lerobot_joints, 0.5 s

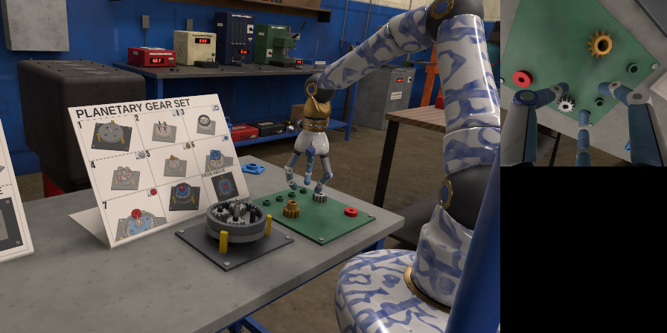R joints 33 33 40 105 -26 52 -2, 511 -10 62, 0 1 -100, 93 36 0, 52, tips 0 -34 147, 29 17 146, -29 17 147. Torso joints 505. Base. Camera -279 599 444, 83 -46 -33, -46 -89 7
{"j1.pos": 32.5, "j2.pos": 32.9, "j3.pos": 40.4, "j4.pos": 104.5, "j5.pos": -25.7, "j6.pos": 52.2, "j7.pos": -1.6, "grip.pos": 36, "thumb_x.pos": 0.0, "thumb_y.pos": -33.9, "thumb_z.pos": 146.6, "index_x.pos": 29.1, "index_y.pos": 16.9, "index_z.pos": 146.4, "middle_x.pos": -29.1, "middle_y.pos": 16.9, "middle_z.pos": 146.7, "t1.pos": 504.6, "forward.pos": 0.0, "left.pos": 0.0, "turn_left.pos": 0.0}

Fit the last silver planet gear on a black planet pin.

{"j1.pos": 37.1, "j2.pos": 37.0, "j3.pos": 37.8, "j4.pos": 101.0, "j5.pos": -27.6, "j6.pos": 51.4, "j7.pos": -9.7, "grip.pos": 36, "thumb_x.pos": 0.0, "thumb_y.pos": -33.6, "thumb_z.pos": 146.6, "index_x.pos": 29.0, "index_y.pos": 16.9, "index_z.pos": 146.3, "middle_x.pos": -28.5, "middle_y.pos": 16.3, "middle_z.pos": 146.6, "t1.pos": 504.7, "forward.pos": 0.1, "left.pos": -0.2, "turn_left.pos": 0.0}
